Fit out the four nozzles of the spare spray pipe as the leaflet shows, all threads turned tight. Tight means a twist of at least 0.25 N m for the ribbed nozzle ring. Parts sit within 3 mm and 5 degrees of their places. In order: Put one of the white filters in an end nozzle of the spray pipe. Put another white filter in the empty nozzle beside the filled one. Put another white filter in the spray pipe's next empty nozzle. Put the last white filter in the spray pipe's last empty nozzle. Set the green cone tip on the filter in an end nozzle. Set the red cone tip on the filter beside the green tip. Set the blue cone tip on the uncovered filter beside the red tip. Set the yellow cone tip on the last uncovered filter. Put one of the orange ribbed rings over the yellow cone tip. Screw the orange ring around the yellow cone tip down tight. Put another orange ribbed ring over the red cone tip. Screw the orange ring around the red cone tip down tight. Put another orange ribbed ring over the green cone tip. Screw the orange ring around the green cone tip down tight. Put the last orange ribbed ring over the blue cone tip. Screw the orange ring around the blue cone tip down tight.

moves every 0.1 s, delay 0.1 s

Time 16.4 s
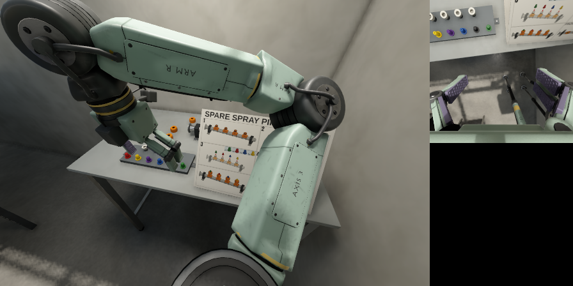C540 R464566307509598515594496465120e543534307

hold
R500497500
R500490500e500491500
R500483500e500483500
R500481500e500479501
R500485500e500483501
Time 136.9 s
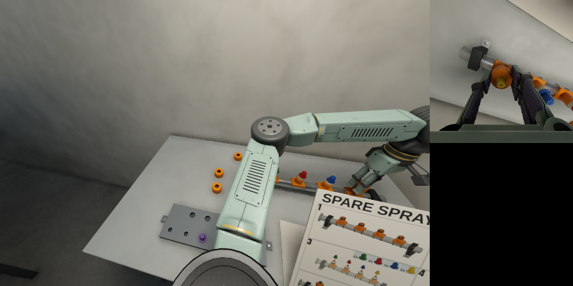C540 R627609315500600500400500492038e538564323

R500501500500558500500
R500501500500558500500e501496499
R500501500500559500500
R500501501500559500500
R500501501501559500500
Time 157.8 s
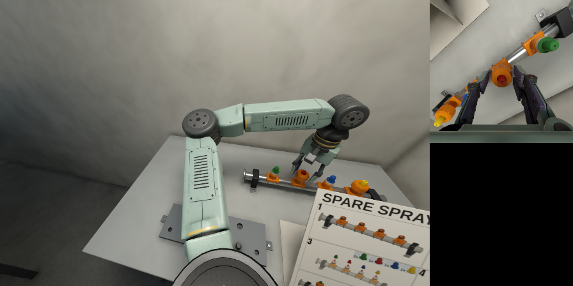C540 R581607326500600500429500571048e492561329

R500500500500443500500
R499501500500444500500
R500500500500444499500
R500501500500444499500
R500500500500443500500e499493498
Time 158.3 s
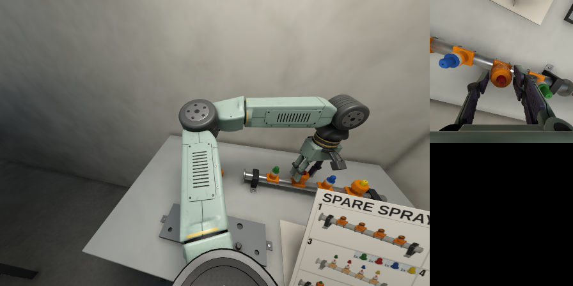C540 R581607326500600500405500470048e491551326

R500500500500444500500e500497499
R500501500500445500500e500500500
R500501500500444500500e499503501
R500500500500444500500
R500500500500444500500e499503501
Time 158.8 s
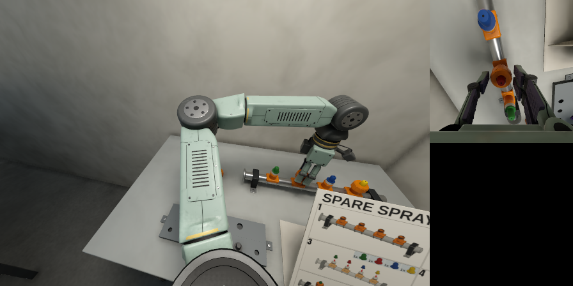C540 R581607326500600500473500404048e491551326

R500500500500444500500
R500501500500445499500e499501500
R500500500501445500500e499500500
R500500500500444500500e500500500
R500501500500443500500e501505502
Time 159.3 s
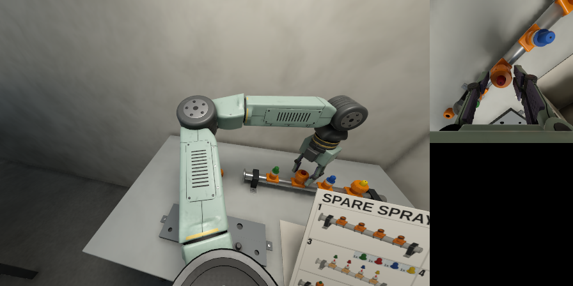C540 R581607326500600500558500418048e491551326

R500501500500444500500
R500501500500444500500e500500500
R500500500500444500500e500500500
R500500500500445500500e500499500
R500500500500444500500e501502501
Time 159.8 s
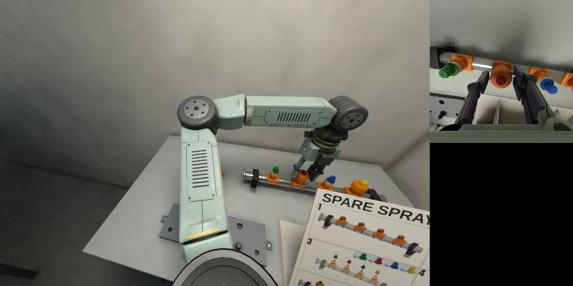C540 R581608326500600500600500504048e491551326

R500500500500444500500e500500500
R500501500500445500500
R500500500500455500500
R500500500500477500500
R500500500500493500500
